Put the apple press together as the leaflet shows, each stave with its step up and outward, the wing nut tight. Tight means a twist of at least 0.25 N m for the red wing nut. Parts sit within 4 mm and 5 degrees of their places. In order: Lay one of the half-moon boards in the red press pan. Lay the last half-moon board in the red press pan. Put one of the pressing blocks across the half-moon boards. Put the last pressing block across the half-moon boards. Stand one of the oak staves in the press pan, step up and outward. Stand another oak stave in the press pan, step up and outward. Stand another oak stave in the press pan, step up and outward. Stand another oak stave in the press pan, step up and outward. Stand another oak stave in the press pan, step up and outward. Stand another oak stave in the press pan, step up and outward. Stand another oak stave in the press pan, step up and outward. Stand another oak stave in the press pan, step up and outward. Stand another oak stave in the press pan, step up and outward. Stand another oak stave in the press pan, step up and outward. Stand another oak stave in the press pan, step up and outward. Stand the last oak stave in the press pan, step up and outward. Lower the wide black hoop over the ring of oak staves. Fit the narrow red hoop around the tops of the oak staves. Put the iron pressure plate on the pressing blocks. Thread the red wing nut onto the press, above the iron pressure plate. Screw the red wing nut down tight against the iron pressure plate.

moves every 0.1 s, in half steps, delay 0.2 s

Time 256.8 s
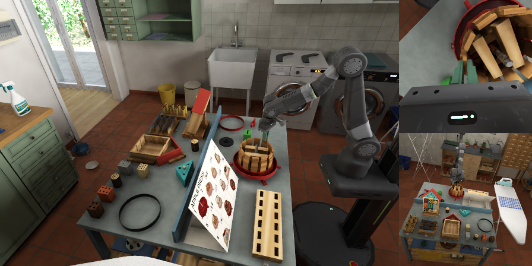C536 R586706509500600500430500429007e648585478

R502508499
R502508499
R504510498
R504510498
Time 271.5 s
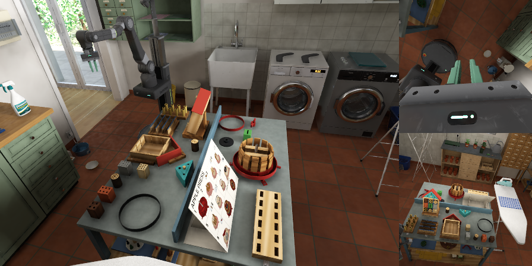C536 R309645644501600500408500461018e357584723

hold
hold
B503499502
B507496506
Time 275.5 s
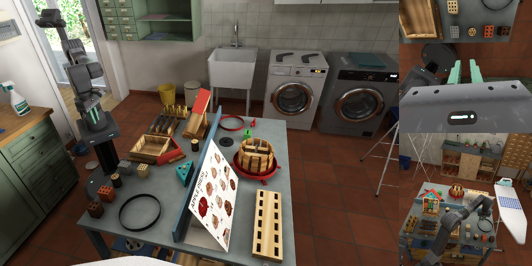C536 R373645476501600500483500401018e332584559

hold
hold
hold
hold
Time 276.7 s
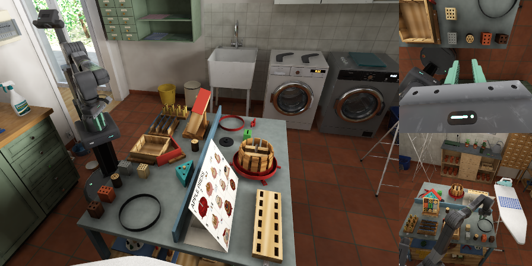C536 R382655470500600501486501401026e340589550

R561592462497496499500
R564592462499496498500
R563592461499496498500
R563592461499496498500
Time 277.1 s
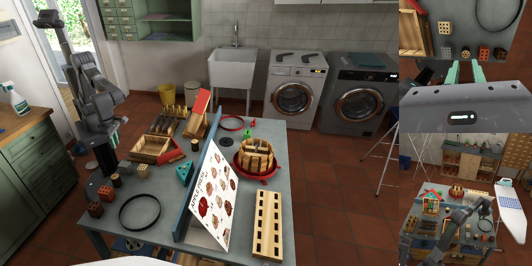C536 R398679460500600500489500401026e352600538

R563592461499494498500
R562592463
R557594466498496501500
R548594470
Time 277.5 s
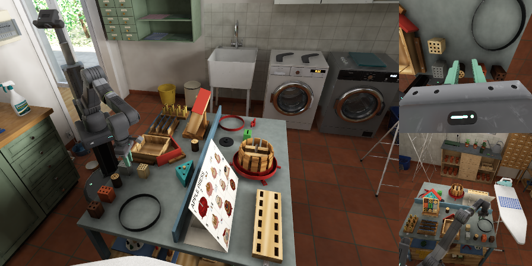C536 R411697452500600501493501400026e365618527

R532596480499498498500
R519592489
R506572495
R500550500
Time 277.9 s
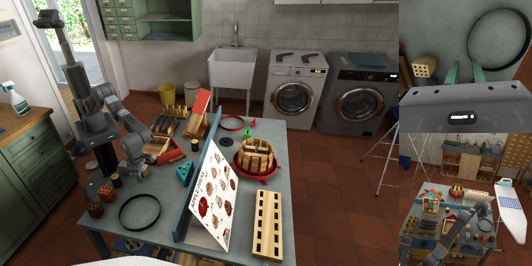C536 R420719447499600501495501400026e373635521

R496524502
hold
hold
hold
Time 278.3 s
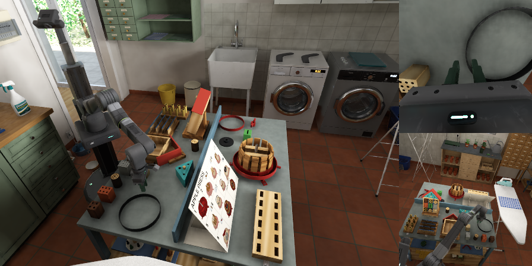C536 R421729446500600500495500400026e374638520

hold
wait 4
R496512500
R495528498
R495546498
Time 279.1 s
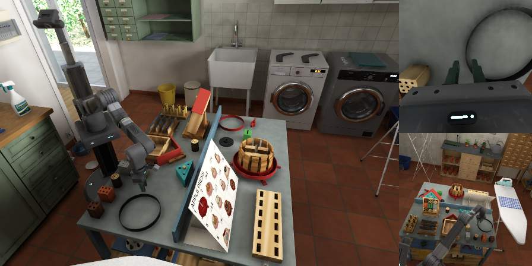C536 R421730446500600500495500400026e374638519

R495554498498498501500
R493542499
R497522499
R498508501
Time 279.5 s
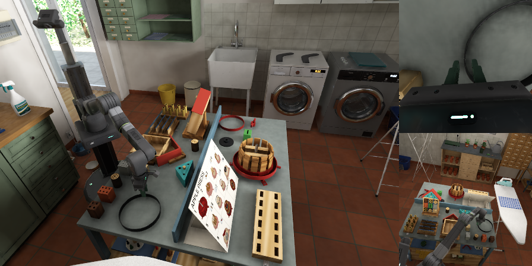C536 R420740446499600500495500400026e375643518

R498502501
hold
R498498501500500500474
hold
hold
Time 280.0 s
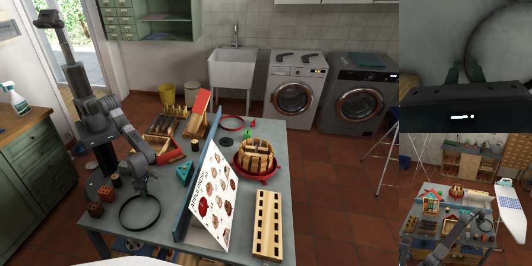C536 R419742445499600500495500400026e375644517

hold
hold
hold
R499498503499500498500
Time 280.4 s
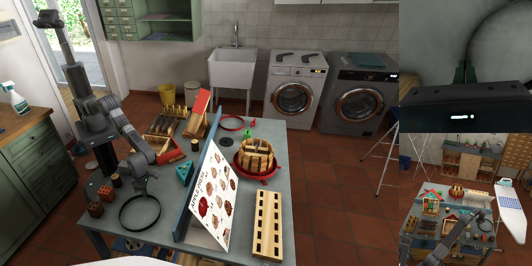C536 R419742445499600500495500400002e375644517

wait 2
R500498500
hold
R498496501
R498478501
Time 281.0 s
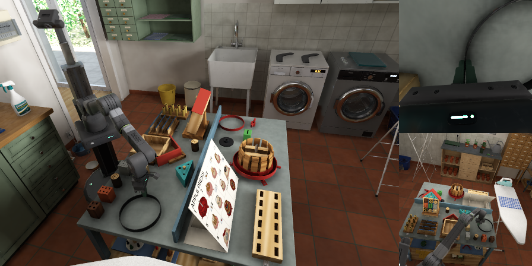C536 R420742446499600500495500400002e375644517

R498454501
R498422501
R498398501
R495386504498502501500
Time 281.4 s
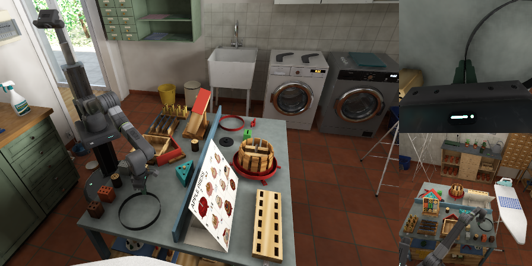C536 R420733446500600500495500400002e374639519

R491388509500504500500
R480392523499510498500
R468396540497516499500
R456404557498524501500
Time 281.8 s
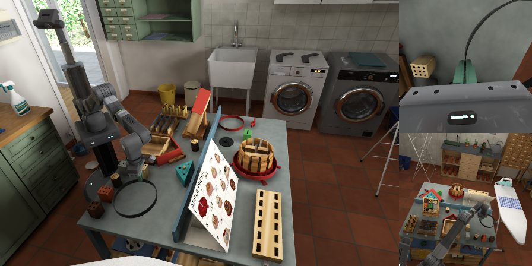C536 R417708448501600501491501400002e369626524

R448412567500528500500
R442418573500530500500
R441420575499530503500
R443420574499532503500
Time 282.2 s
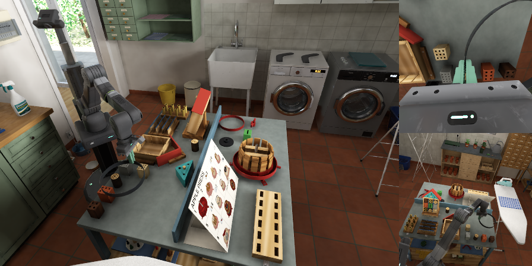C536 R407689462501600500470501405002e357604537

R443420574500532500500
R441420575500530500500
R441420575498530501500
R441420575499532503500
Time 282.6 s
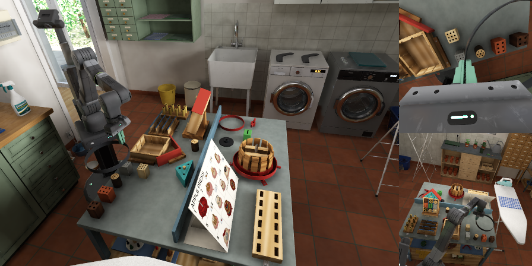C536 R394671479501600500448501415002e343589553

R441420575501532502500
R443422574501530502500
R446426568499528503500
R459442553499522503500
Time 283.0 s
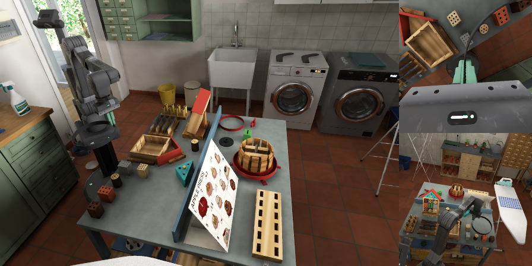C536 R381654495501600501429501430002e328579569

R473462535498514501500
R485482516
R495494504501502502500
hold
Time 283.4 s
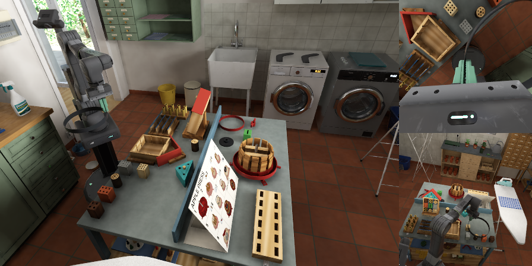C536 R375645503501600500421501439002e320577578

hold
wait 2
B499501499
B496503497
R498496501496500502500 B491506493
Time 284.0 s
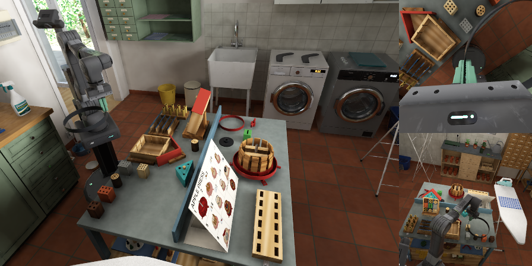C536 R375645503501600501421501439002e320577578

B485509489
R498496505 B480512485
B476515482
B472519479
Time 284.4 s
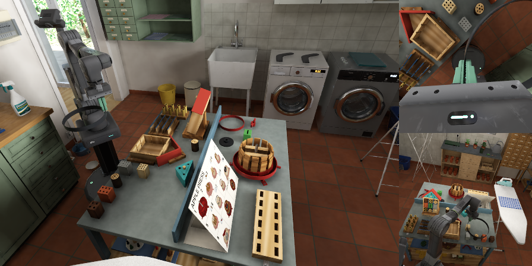C536 R372645507501600500419500441002e319577584

B468522475
B464524472
B461526469
B457529466
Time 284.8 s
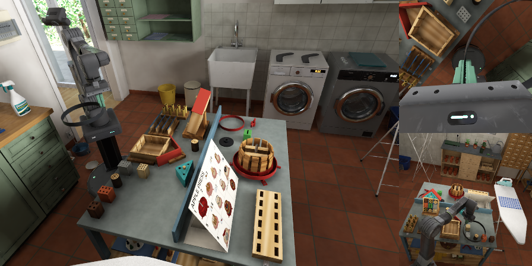C536 R366645518501600500415500447002e318577600

B454532464
B451534462
B448535459
B446537457
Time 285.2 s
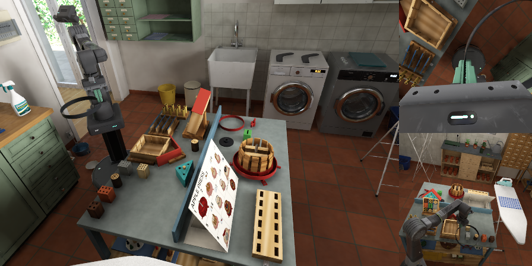C536 R357645535501600500410501457002e319577622

B445538456
B443539456
B442540455
B441541454
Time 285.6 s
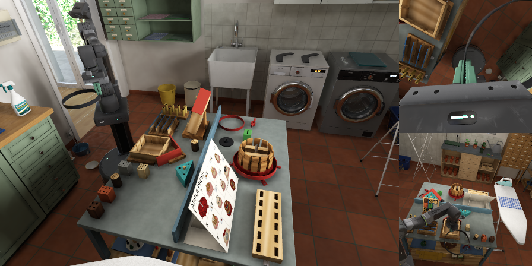C536 R349645557501600500405500469002e323577649

B441541453
B441541453
B442541454
B442540455
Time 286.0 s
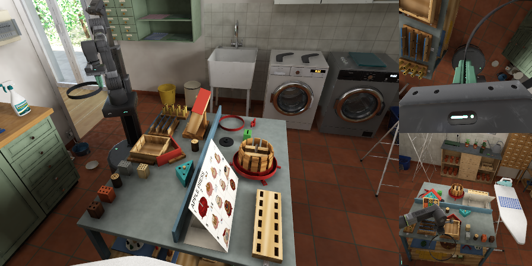C536 R344645582501600500401500483002e331577677

B443539456
B445538457
B448537458
B450535460
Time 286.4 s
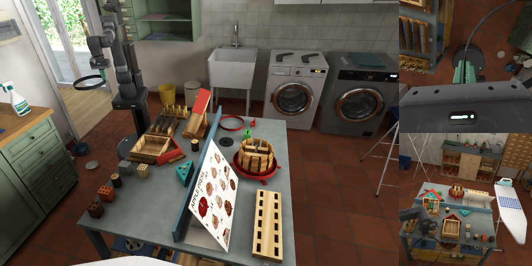C536 R342645608500600499400500497002e343577703

B452533462
R498498501501500502500 B454530465
B458528467
B462526470
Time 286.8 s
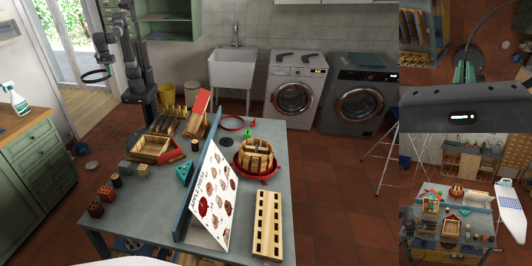C536 R344645629500600499400500509002e356577723

B466523473
B469520477
B473517480
B478514483
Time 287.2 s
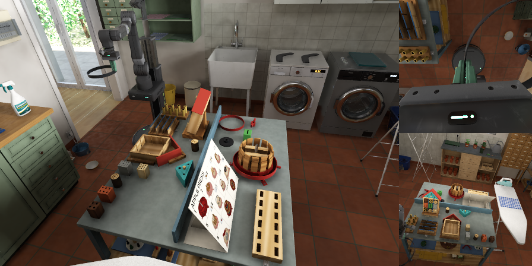C536 R347645645500600500402500518002e366577736

B483512486
B488509490
B492505494
hold
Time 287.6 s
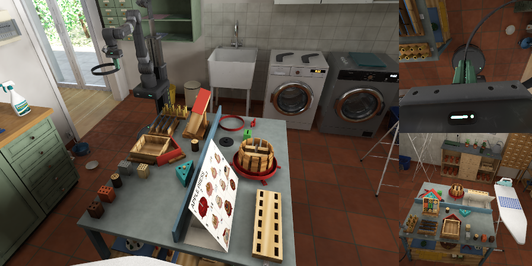C536 R349645653500600500403500523002e372577743

B500502500
B500504500
B499508499
B498512499
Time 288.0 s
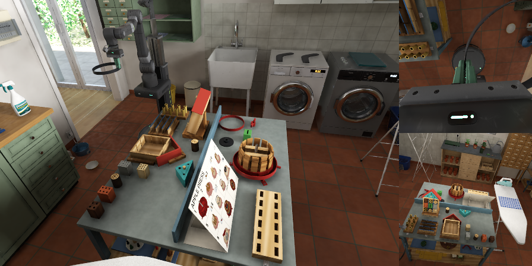C536 R349645654500600500403500524002e373577743

B498515499
B498518499
B497521499
B496524499
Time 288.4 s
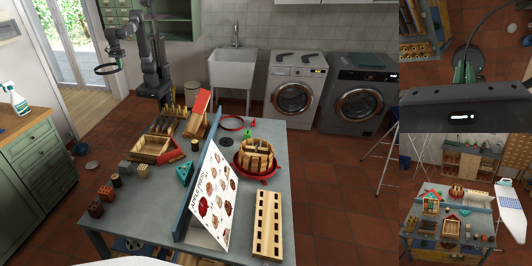C536 R355645653500600500403500524002e380577742

B496527498
B496531498
B496534498
B495536497
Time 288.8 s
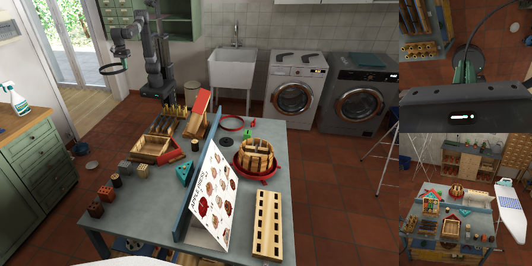C536 R367645651500600500403501525002e391577740

B495539497
B495542497
B494545497
B493548497
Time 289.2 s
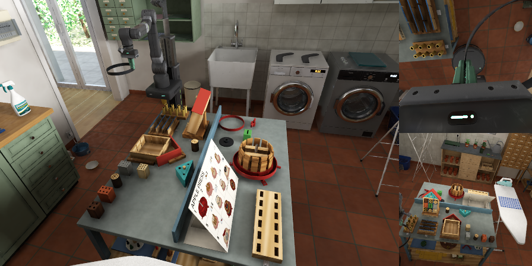C536 R381645648500600500403501525002e408577736

B493550497
B493552497
B493555496
B493557496
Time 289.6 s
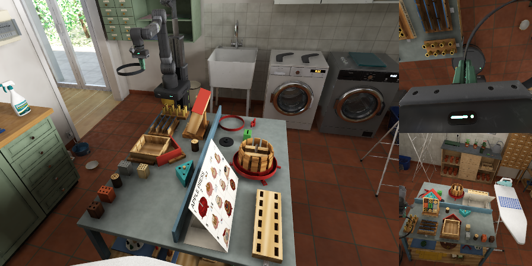C536 R401645644500600500404500526002e430577732

B493559496
B492561496
B491563496
B491564496
